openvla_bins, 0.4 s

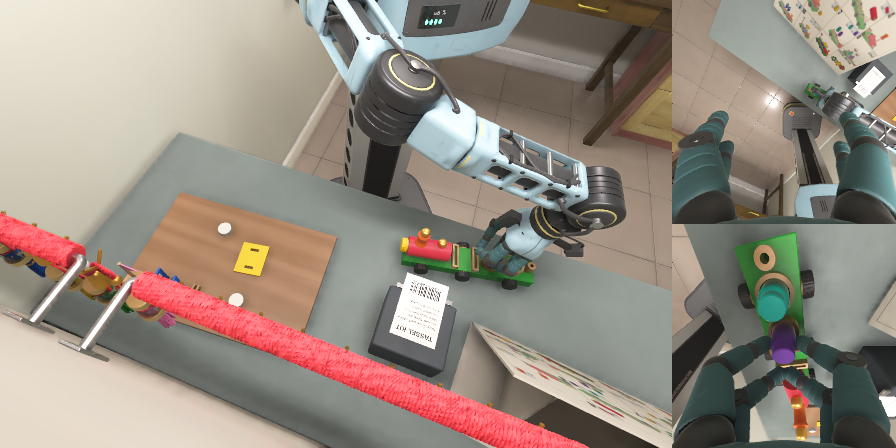R 291 53 695, -29 40 87, -35 80 -48, 21, tips 18 -19 130, 19 18 131, -19 7 127, -19 -5 127. L 518 -136 331, -3 51 86, -97 19 -14, 112, tips 19 66 131, 19 -66 131, -19 -66 131, -19 66 131. Base. Camera 1463, 3 -51 -86

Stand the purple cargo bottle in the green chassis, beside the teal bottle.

128 130 130 128 128 128 14 128 128 128 128 128 128 128 128 128 128 128 128 128 128 128 128 128 128 255 128 128 128 128 128 128 128 128 128 128 128 128 128 128 128
